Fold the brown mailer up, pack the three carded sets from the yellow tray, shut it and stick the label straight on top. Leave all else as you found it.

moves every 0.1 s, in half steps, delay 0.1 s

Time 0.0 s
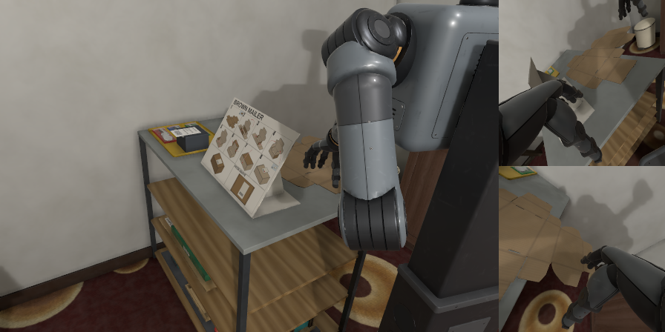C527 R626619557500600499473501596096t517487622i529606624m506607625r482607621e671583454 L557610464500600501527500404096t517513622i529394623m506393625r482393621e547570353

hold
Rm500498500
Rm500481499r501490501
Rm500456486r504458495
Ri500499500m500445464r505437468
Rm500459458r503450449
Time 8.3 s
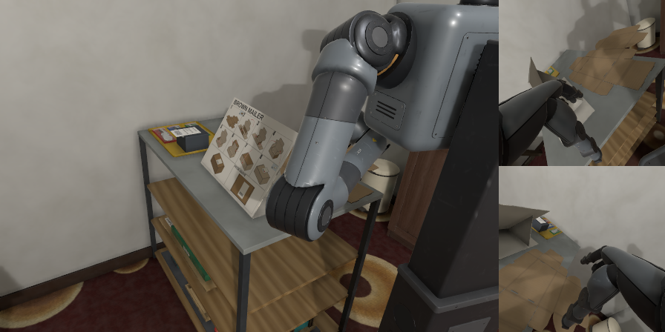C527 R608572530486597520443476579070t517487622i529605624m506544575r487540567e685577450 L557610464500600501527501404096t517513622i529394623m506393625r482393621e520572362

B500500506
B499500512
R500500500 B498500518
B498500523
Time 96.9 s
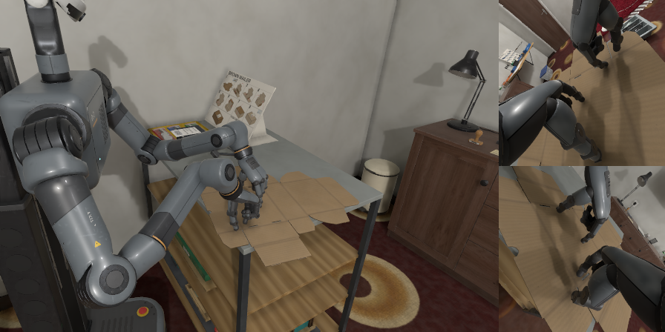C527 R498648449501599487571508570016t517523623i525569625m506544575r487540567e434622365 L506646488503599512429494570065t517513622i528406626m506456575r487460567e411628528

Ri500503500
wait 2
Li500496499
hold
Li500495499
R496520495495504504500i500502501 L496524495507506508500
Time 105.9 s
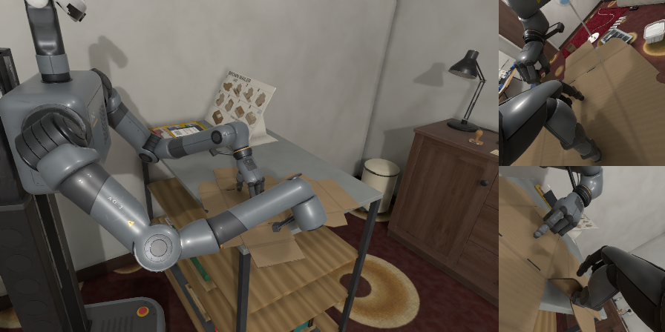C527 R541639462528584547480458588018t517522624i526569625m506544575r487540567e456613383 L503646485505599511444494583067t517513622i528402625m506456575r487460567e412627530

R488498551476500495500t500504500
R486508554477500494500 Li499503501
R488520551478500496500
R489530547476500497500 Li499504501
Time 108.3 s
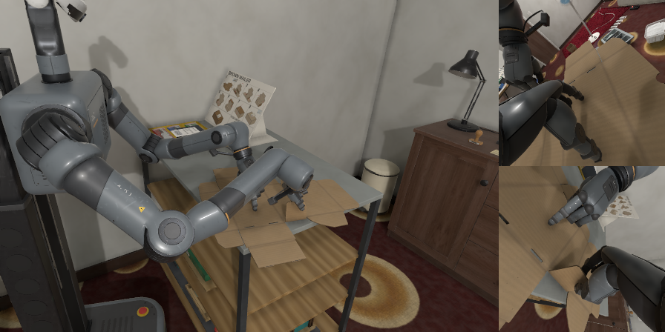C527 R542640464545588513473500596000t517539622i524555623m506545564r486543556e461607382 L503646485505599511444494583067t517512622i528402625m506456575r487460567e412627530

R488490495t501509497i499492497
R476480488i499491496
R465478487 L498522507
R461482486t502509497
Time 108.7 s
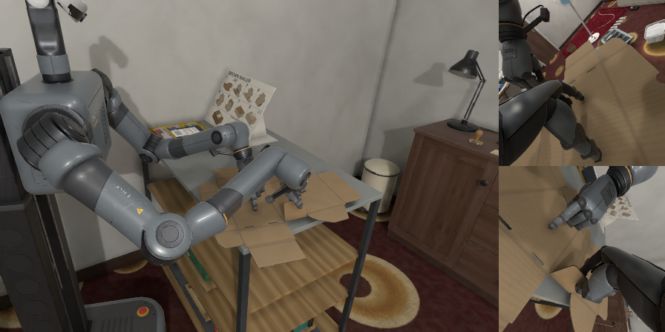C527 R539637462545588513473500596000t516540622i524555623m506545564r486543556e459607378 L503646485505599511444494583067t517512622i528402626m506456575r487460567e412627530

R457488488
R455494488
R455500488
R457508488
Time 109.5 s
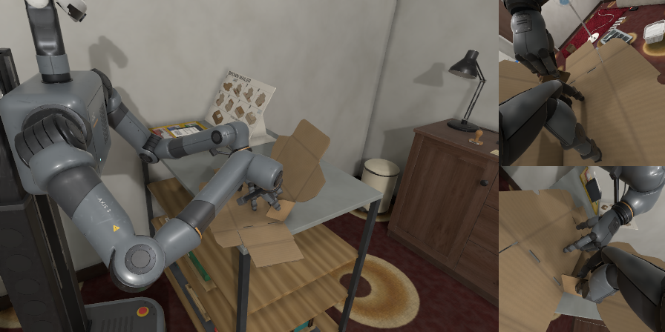C527 R521638457546588513473500596000t516540622i524555623m506545564r486543556e447612365 L503646485505599511444494583066t517513622i528403626m506456575r487460567e412627530

R484524494
hold
R501506502
hold
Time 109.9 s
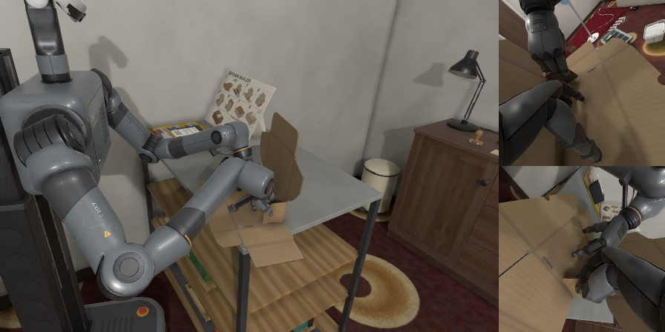C527 R517641455546588513474499596000t516540622i524555623m506545564r486543556e445613364 L503646485505599511444494583066t517513622i528404626m506456575r487460567e412627530

hold
Rt504510497 Li499506501
hold
Rt503509497i499492497 Li499505501
Rt501504499i500496499
Rt499500500i500500499
Rt500499500i500501500
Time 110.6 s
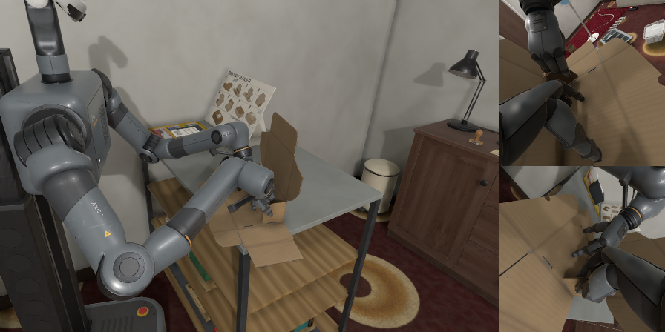C527 R517641455546588513474499596000t516540622i524556623m506545564r486543556e445613364 L503646485505599511444494583066t517513622i528404626m506456575r487460567e412627530

Rt500498500i500502500 Li499504500
Rt500498499i500502500
Rt500496500i500504500
Rt501488501i501510501m500499505r500498504
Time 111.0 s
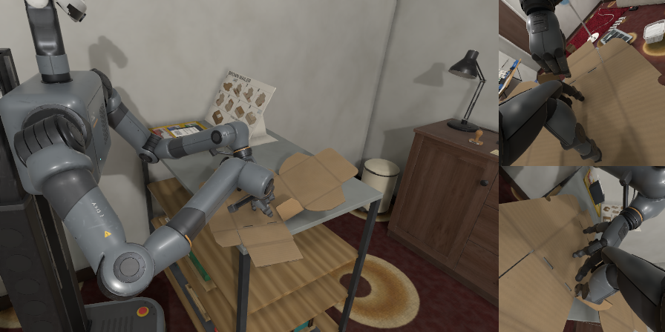C527 R517641456545588513473499596000t516537622i525558623m506545564r486543556e445613364 L503646485505599511444494583066t517513622i528404625m506456575r487460567e412627530

Rt501488501m500500506r500499505
Rt501491501i501507501m500500506r500499505 Li499505501
Rt500495501m500500506r500499506 Li499506502
Ri500502501 Li499507502
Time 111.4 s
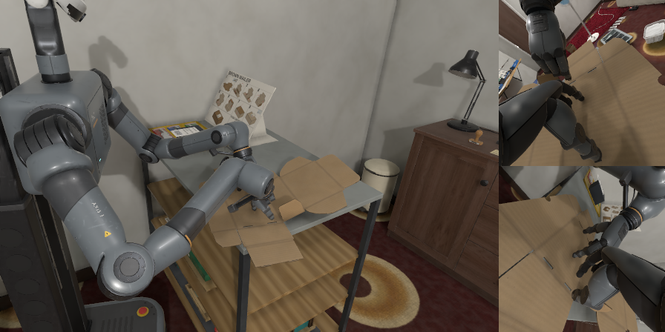C527 R517641456545588513473499596014t517525623i525568624m506544571r487541563e445613364 L503646485505599511444494583066t517513622i528404626m506456575r487460567e412627530

Rm500499504r500499504
Li499506501
Rm500500501 L500524506i499505501
R488496474
R471486436 Li499504500
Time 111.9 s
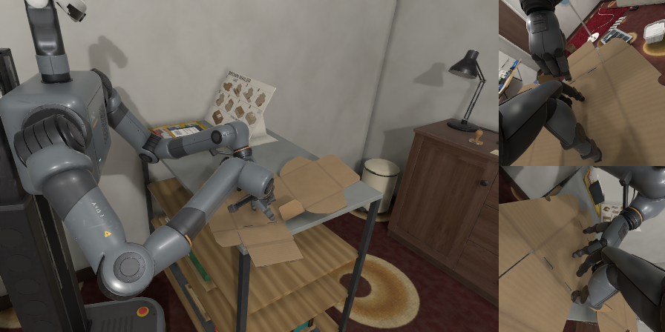C527 R517641455545588513473499596016t516524624i526569625m506544575r487540567e444613362 L503646485505599511444494583066t517513622i528404626m506456575r487460567e412627530

R461482409 Li499503500
R458486404
R465496423507498508500
R475502449518498518500
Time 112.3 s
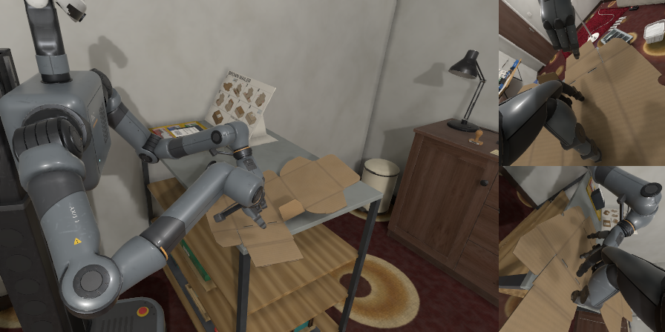C527 R507637436545588514473498596016t516524624i526569625m506544575r487540567e431608347 L503646485505599511444494583066t517513622i528404626m506456575r487460567e412627530

R479504464526498524500
R481508470528496525500
R480512475528496525500
R478512475529496527500
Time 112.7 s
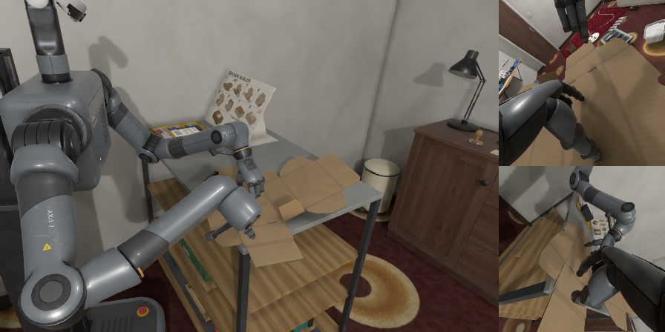C527 R501638429530590532473475593016t516524624i526569625m506544575r487540567e422610345 L503646485505599511444494583066t517513622i528403626m506456575r487460567e412627530

R478514475529496527500 Li499504501
R480516475528496525500
R481516478528496525500 Li499505501
R484518480528496525500
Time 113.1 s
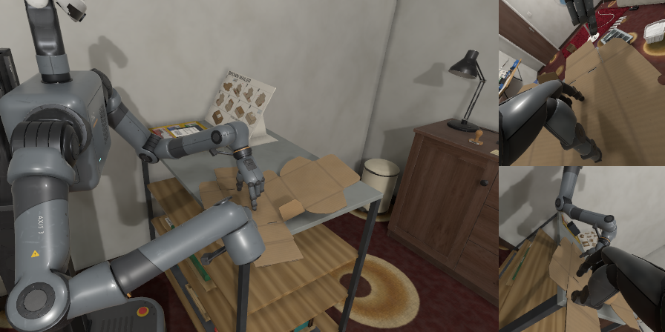C527 R495640424512584552477451584016t516524624i526569625m506544575r487540567e417615347 L503646485505599511444494583066t517513622i528403626m506456575r487460567e412627530

R484526488523498521500
R485536500515498515500
R489542513509498508500
R493546527
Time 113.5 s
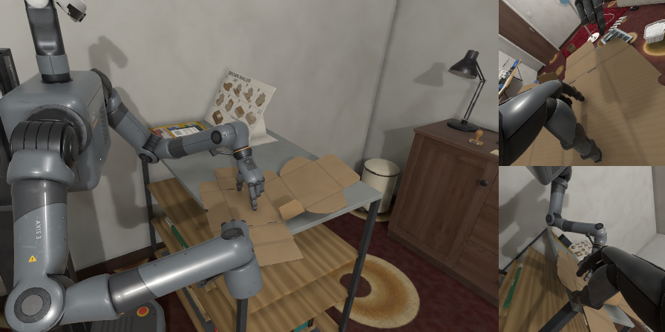C527 R491645423500576565484436575016t516524624i526569625m506544575r487540567e414619351 L503646485505599511444494583066t517513622i528404626m506456575r487460567e412627530

R495532533
R495512535
R495494539
R494486543498500501500
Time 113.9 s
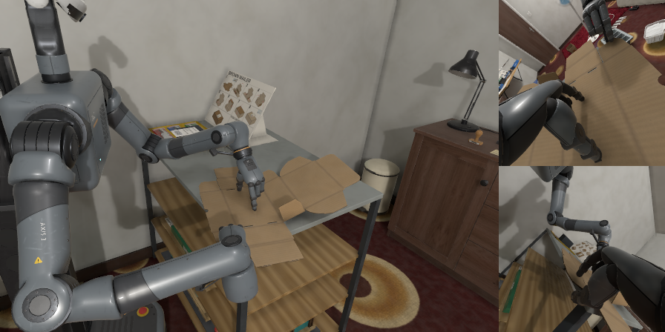C527 R489650430500575566484435574016t516524624i526569625m506544575r487540567e414622353 L503646485505599511444494583066t517513622i528404626m506456575r487460567e412627530

R495476539489500497500
R494466531478500496500
R492460531474500495500t501501499
R490458538471500494500t501502499
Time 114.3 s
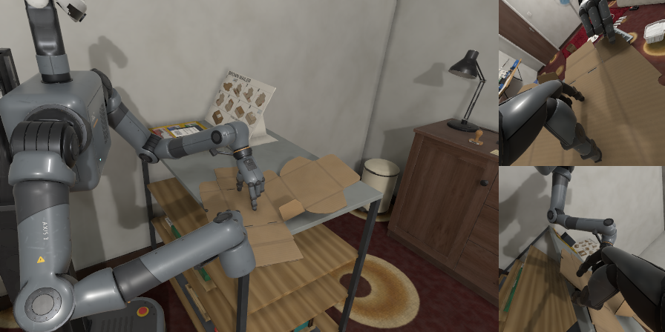C527 R487644438501582557482444581018t516522624i526569625m506544575r487540567e417618350 L503646485505599511444494583066t517513622i528404626m506456575r487460567e412627530

R491464546473500493500
R488474551473500493500
R486488554474500495500t501503500
R486500558476500495500
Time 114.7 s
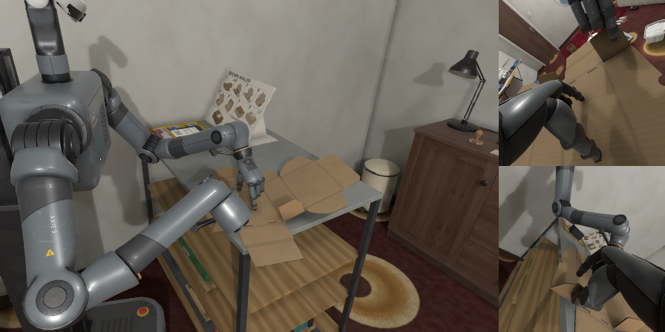C527 R484638447506592538480464591018t517522623i526569625m506544575r487540567e426613349 L503646485505599511444494583066t517513622i528404626m506456575r487460567e412627530

R485512556476500495500
R486524552476500495500t500503500
R489538547476500495500 Li499503501
R491548540475500493500i500498500
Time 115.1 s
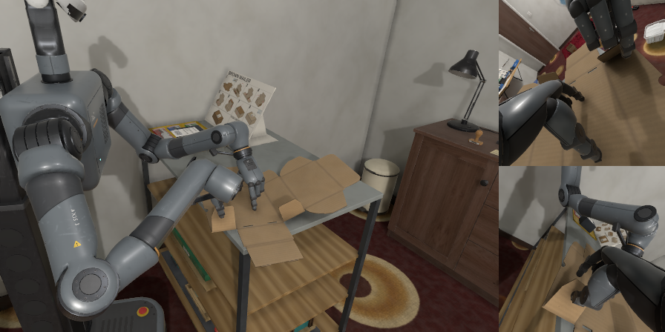C527 R480641458510598519478483596016t517523624i526569625m506544575r487540567e436613355 L503646485505599511444494583066t517513622i528404626m506456575r487460567e412627530

R496526516478496496500t500504499i500496499
R504490484482492501500t500509498i499491498m500500498r500500498 Li500503500
R510474464488492503500t500510498i499490498m500500497r500500497 Li500503500
R512478461m500500497r500500497 Li500502500
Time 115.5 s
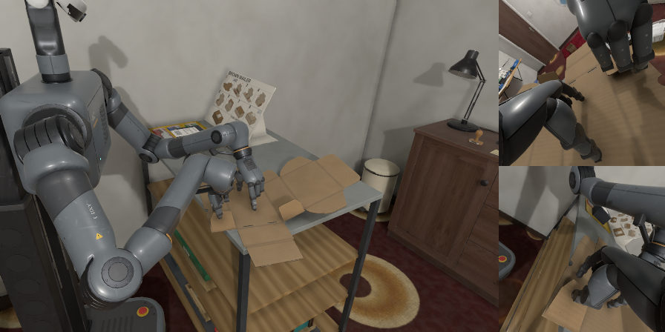C527 R479644459511599504475499597007t517529623i525562624m506544574r487540566e442610357 L503646485505599511444494583066t517513622i528403626m506456575r487460567e412627530

R510486464t501502500i500498500m500500497r500500497
R509490466t500499500i500501500m500500497r500500497
R508494462t501502500i500498500m500500497r500501498
R508500456t501504499i500496499m500500497r500501498
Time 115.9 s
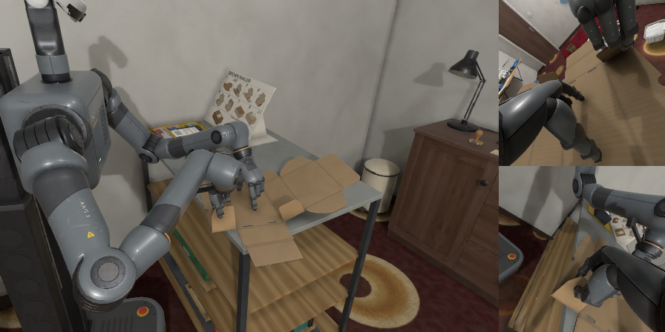C527 R481640451511599504474499596001t517533622i525559623m506544570r487540562e439607352 L503646485505599511444494583066t517513622i528403626m506456575r487460567e412627530

R508504464t501505499 Li500503501
R506504484t499495502i500505502m500500501r500500501
Rt499496502i500504502m500500507r500499506
Rt499495502i500505502m500500507
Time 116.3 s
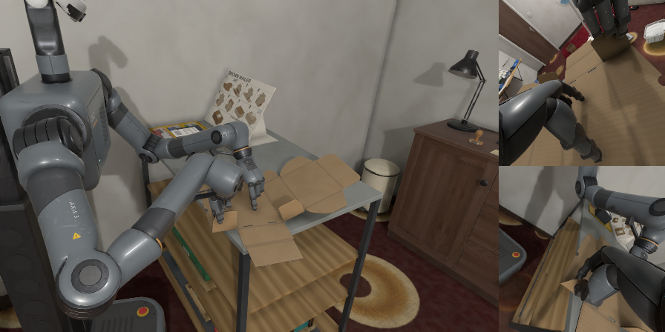C527 R481640445511599504474499596001t517534623i525558624m506544569r487541561e436605349 L503646485505599511444494583066t517513622i528404626m506456575r487460567e412627530

Rt500499501
Li500502500
R506502500
R508504500 Li500501500
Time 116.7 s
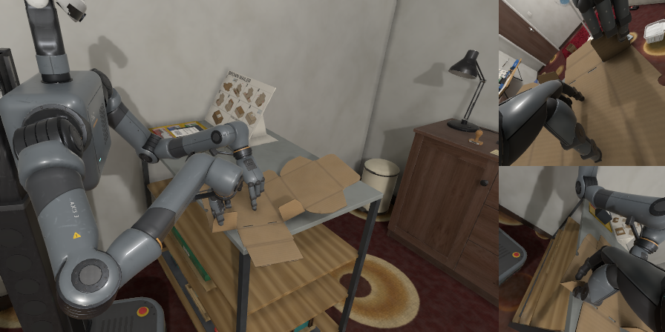C527 R481640445511599503474500596004t517532624i525561625m506544575r487540566e436605349 L503646485505599511444494583066t517513622i528403626m506456575r487460567e412627530

hold
hold
Li500502500
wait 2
Li499503501
Li499504501
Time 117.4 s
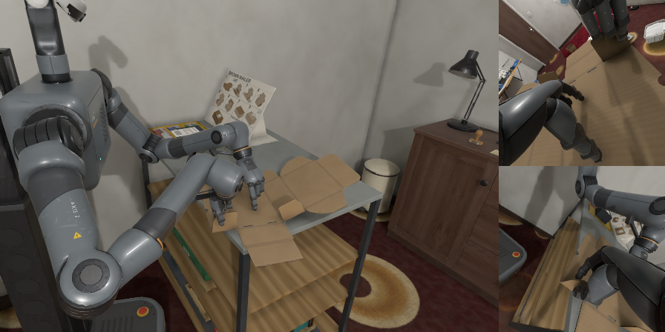C527 R482640445511599503474500596004t517532624i525561625m506544575r487540566e437605349 L503646485505599511444494583066t517513622i528403625m506456575r487460567e412627530

Rt500504500i500497500
Rt500507500i500494500 Li499505501
hold
Rt500506500i499494500
R506500500i500495500 Li499505501
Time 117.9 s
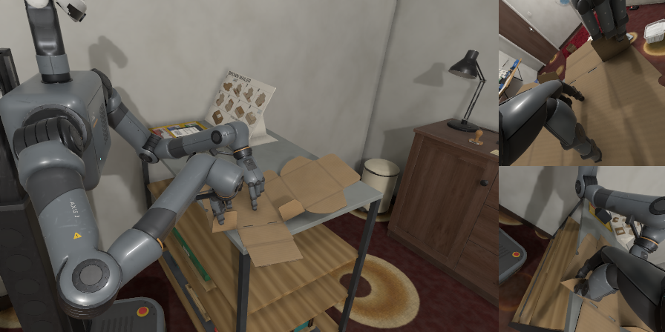C527 R482640445511599503474500597000t517538624i524556626m506544575r487540566e437605349 L503646485505599511444494583066t517513622i528404626m506456575r487460567e412627530

R518488503t501506498i500494498m500500499
R529478506t501511495i499489494m500500497r500500497 Li499506501
R536476508t501515494i499486493
R541476511m500500497r500500497
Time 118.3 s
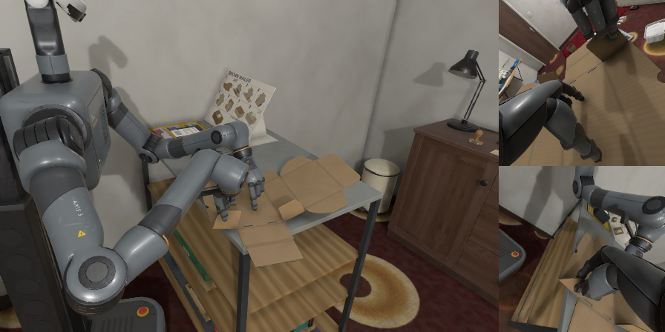C527 R486637446510599503474499597000t517539623i524554625m506544572r487540564e440604351 L503646485505599511444494583066t517513622i528403626m506456575r487460567e412627530

R543480512t501515495i499486494m500500497r500500497
R544484514m500500497r500500497
R546490514m500500497r500500497
R548496513
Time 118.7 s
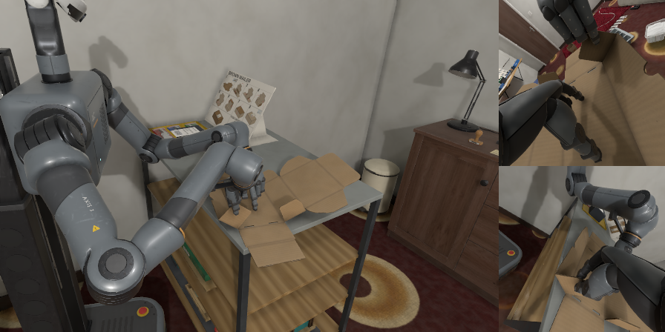C527 R495634448510599503474499597000t517540624i524554625m506544569r487540561e447604356 L504646485505599511444494582067t517513622i528402625m506456575r487460567e412627530

R548502513m500500497r500501497
R548508513500500500500
R546514514m500500497
R543520512r500501499 Li499508502
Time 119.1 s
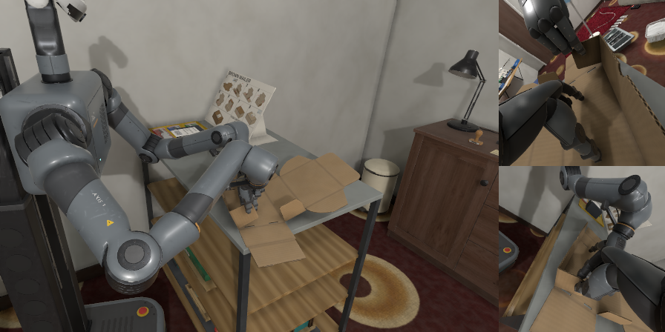C527 R503635451509600503474499597000t517540624i524554625m506544565r487541558e452604362 L504646485505599511443494582067t517513622i528402625m506456575r487460567e412627530

R541526511
R536530510499500498500
R525520507 Li499508501
Rm500501499r500501499 Li499507501
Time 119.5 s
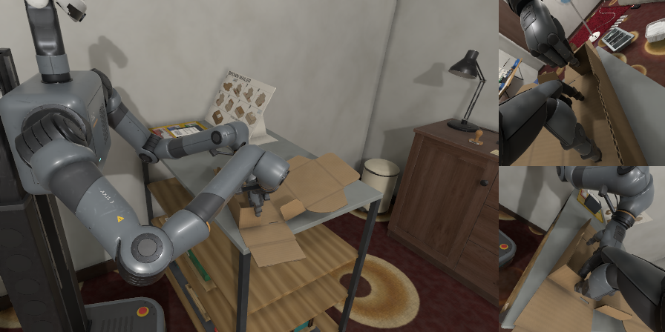C527 R509639453509600503474499596000t517540624i524554625m506544564r487542557e455605366 L504646485505599511443494582067t517513622i528402626m506456575r487460567e412627530

R511510501
hold
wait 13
L497510503
Rt499514495 L497498503
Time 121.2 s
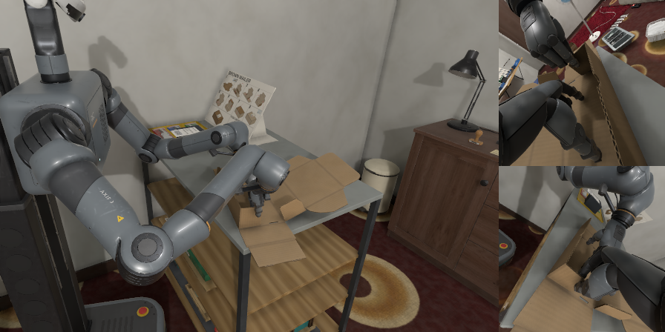C527 R509639453510599503474500596000t517540624i524554625m506545563r486543556e455605366 L503646485505599512443493582067t517513622i528402626m506456575r487460567e412627530

L501488504
L501476504505498503500
L493458504505486503500i501491498
L487448504506472505500i501487497
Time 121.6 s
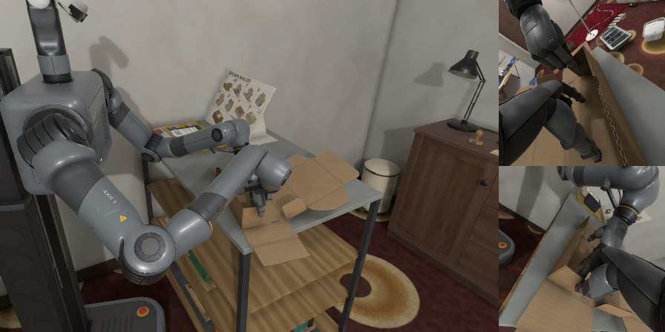C527 R510639454510599503474499597000t516540623i524553625m506545563r486543556e455605366 L503642486502599514442490581064t517513622i528409627m506456575r487460567e414626530

L484444503506466507500i501488497
L484446503506464507500
L486446502506464507500
L486448502504466507500
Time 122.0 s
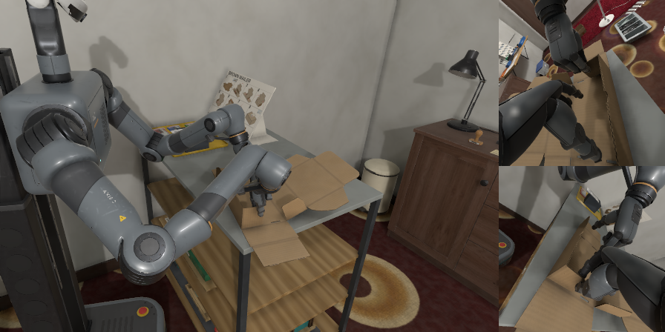C527 R510639454510599503474499597000t516540623i524553625m506545563r486543556e455605366 L498630487494598518424484563070t517513622i529395624m506456575r487460567e417625528

L486460502504466505500e518486497
L484472501504464505500e513486509
Rt502514495 L485484498504464505500e509492504
L486494496503464503500
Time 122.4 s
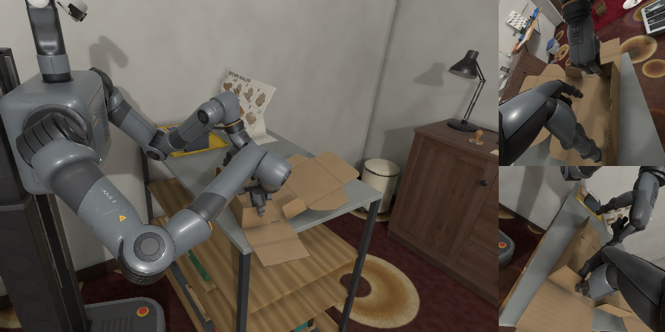C527 R510639454510599503474499597000t516540623i524553624m506545563r486543556e455604366 L494622487485597517410479539070t517512622i529395624m506456575r487460567e420622528

L486500494501464502500
L488504493501466502500e501502496
L490508493501466504500e504494507
L491514492501466502500e500498500
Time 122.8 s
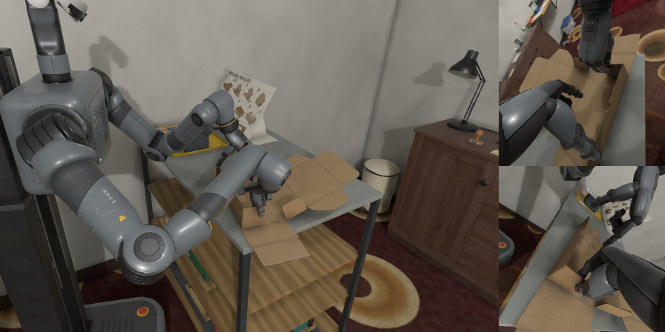C527 R510639453510599503474499597000t516540623i524553625m506545563r486543556e455604366 L491622486479597513404477514070t517512622i529395624m506456575r487460567e420622527

L493534496499474498500e483512499
L496558499501484496500
L503574503500492494500
L510582505500498492500
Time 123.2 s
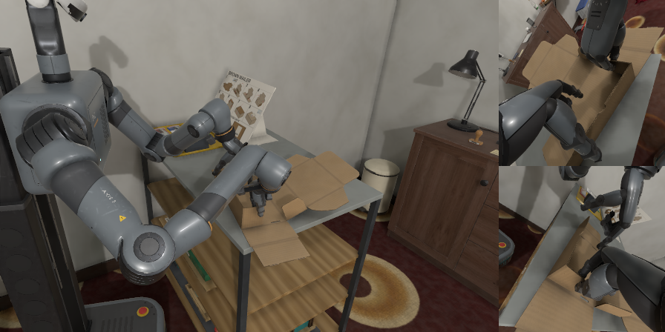C527 R510639454510599503474499597000t516540623i524553625m506545563r486543556e455604366 L490631485479597510402479496070t517512622i529395624m506456575r487460567e414626528

L516570506500500494500
L518550505
L513540502
L504534501
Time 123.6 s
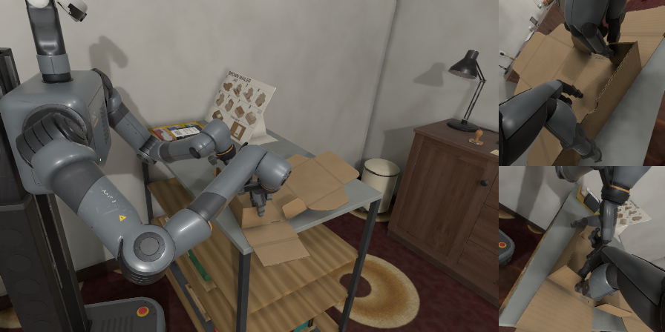C527 R510639454510599503474499597000t516540623i524554625m506545563r486543556e455604366 L493644486482598509402482496071t517513621i529395624m506456575r487460567e410628530

L502530501
hold
hold
Lt501498501
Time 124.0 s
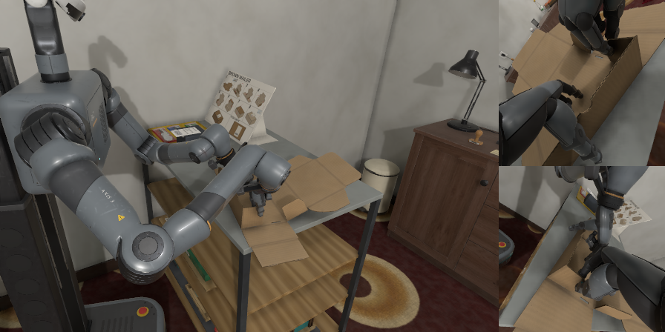C527 R510639453511599503474500597000t516540623i524553625m506545563r486543556e455604367 L493646486485598509401485496071t517514621i529396624m506456575r487460567e409629530

R501510498 Li500498500
Lt501497501
hold
R504504501500500500500 Lt500495501i500498499
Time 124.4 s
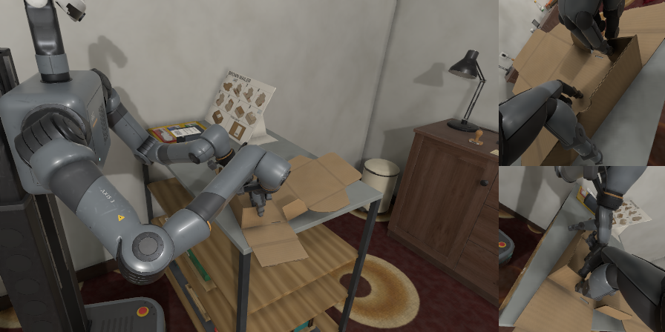C527 R510639453511599504474499597000t516540623i524554625m506545563r486543556e455604366 L493646486485598509401485496072t517514621i529396624m506456575r487460567e408629530

Lt500496501
hold
Li500497499
Lt500498500i500496499
Rt501508497i499492497 Lt500497500
Rt500501500i500499500
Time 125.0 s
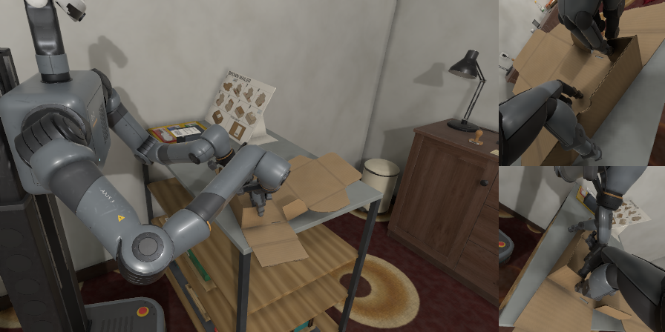C527 R510639453511599504474499597000t516540623i524554625m506545563r486543556e455604366 L493646486485599509401486496068t518510622i529396624m506456575r487460567e408629530

Rt500499500i500501500
Rt500499500i500501500 Li500496498
Rt500498500i500502500
Rt500497500i500502500
Rt501491500i501508500m500499504r500499503
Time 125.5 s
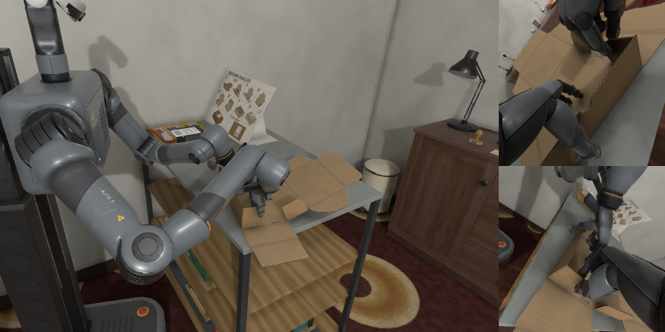C527 R510639453511599504474500597000t516538624i524556625m506545563r486543556e455605366 L493646486486599509401486496067t518508622i529394623m506456575r487460567e408629530

Rt501487500i501513500m500498507r500498506 Li500499499
Rt501483500i502517500m500498507r500497507 Li500501500
Rt500482500i501517500m500500506r500499506 Li500503501
R504502501t500482500i502517500m500501505r500500504 Li499506502
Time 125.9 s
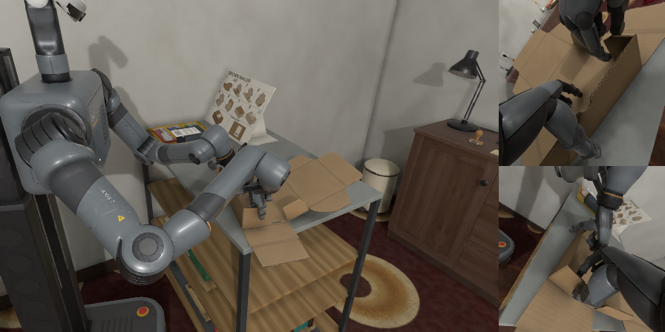C527 R510639453511599504474499597018t517522624i526572625m506543571r487540563e455605366 L494646486486599509401486496067t518508622i529393622m506456575r487460567e408629530

Rt500482500i502517500r500500503 Lt499500500i499508503
Rt500482500i502518500 Li499510503
Rt500482499i501517500 Li499512503
Rt500485498i501514499 Li499513503
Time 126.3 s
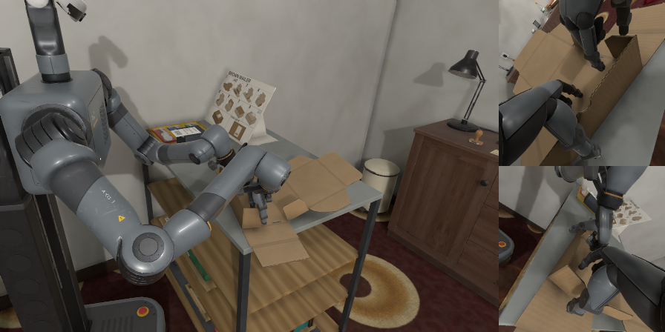C527 R511639453511599504474499597053t517499624i528595625m506544575r487540566e455605366 L494646486486599509401486496067t517509622i529394623m506456575r487460567e408629530

Li499515504
hold
Li499515504
hold
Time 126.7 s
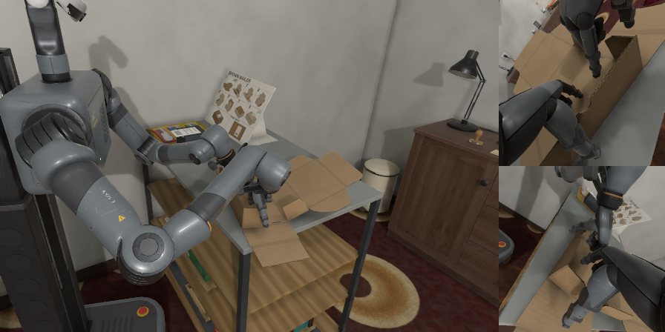C527 R511639453511599504474499597070t516488622i529604624m506544575r487540567e455605366 L494646486486599509401487496066t517509622i529396624m506456575r487460567e408629530

hold
R502490499499500502500
R499466498
R501452498
R503456495
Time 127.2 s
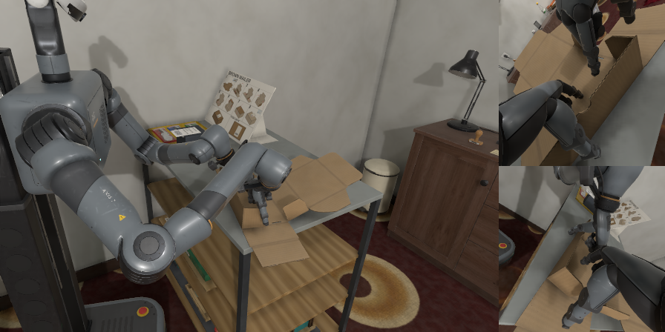C527 R510634453510599503474500597070t516488622i529604624m506544575r487540567e456602366 L494646486487599509401487496066t517509622i529397624m506456575r487460567e408629530

R510468491501504504500 Lt500499500
R518480491505516509500
R526488488508526514500
R529496483509530518500
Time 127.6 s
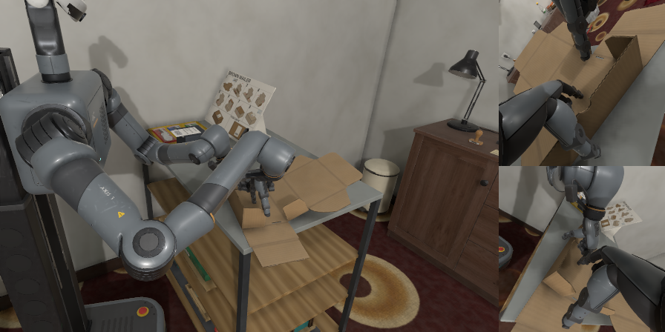C527 R512627451506600505482496598070t516488622i529604624m506544575r487540567e456601365 L494646486487599509401487496065t517508622i529397624m506456575r487460567e408629530

R530500481509532518500
R531502477509532518500
R532502474509532516500
R532504474509532516500 Lt501500500
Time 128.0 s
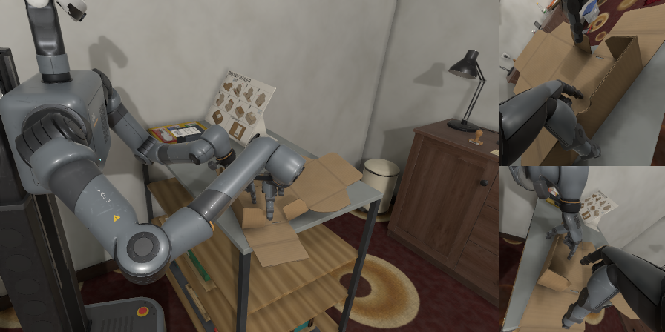C527 R518627446495599512507488599070t516488622i529604624m506544575r487540567e454602363 L494646486487599509401487496065t517508622i529397624m506456575r487460567e408629530

R531506472509532516500
R531506472509532518500
R531506470509532518500
R530508468509530516500
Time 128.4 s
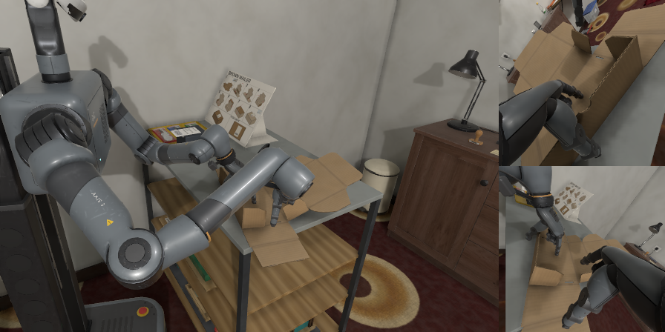C527 R524627441486597522533484593070t516488622i529604624m506544575r487540567e452603361 L494646486487599509401487496065t518508622i529397624m506456575r487460567e408629530

R530508466509530516500
R530510466509532518500
R528508467509532518500
R525510466509532516500 Lt499500501
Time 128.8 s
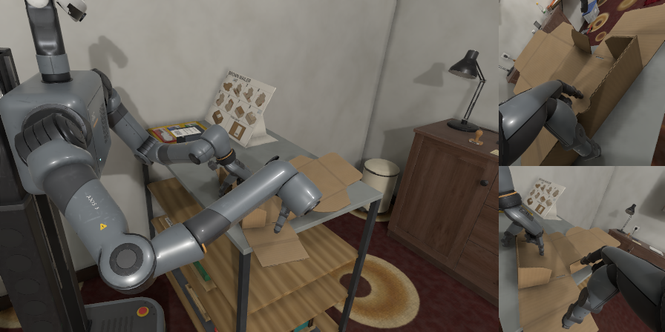C527 R530629433480592533556484581070t516488622i529604624m506544575r487540567e449604359 L494646486487599509401487496065t518508622i529397624m506456575r487460567e408629530

R525512466509532516500
R525514464509532516500
R525512464509532516500
R523514464509532518500 Lt500497500
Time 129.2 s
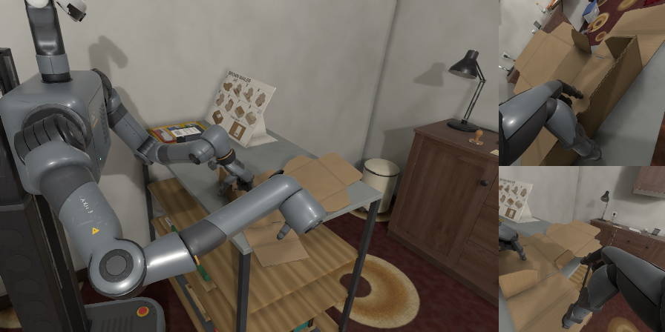C527 R535630426478587544576487563070t516488622i529604624m506544575r487540567e445605356 L494646486487599509401487496067t517510622i529397624m506456575r487460567e408629530

R523516464509532518500
R521520465509532518500
R518522468509530516500
R516522470509530516500
